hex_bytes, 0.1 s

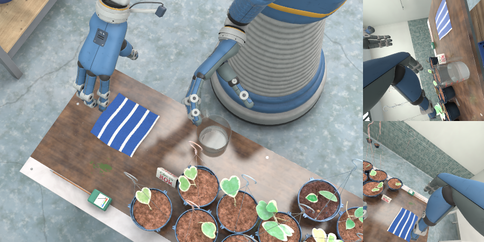R -255 1248 607, 0 100 0, -51 0 -86, 154, tips 26 -17 196, 37 167 199, 7 168 200, -22 168 194. L 59 1433 577, 28 39 -88, 94 6 33, 154, tips 27 17 196, 37 -167 198, 7 -168 200, -22 -169 194. Camera 2351, -5 93 35, 100 5 0

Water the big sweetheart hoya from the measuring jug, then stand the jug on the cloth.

80080080080080080000080080080080080080080080080080080080086D7BB7D6831789844000800800800800800800800800800800800800
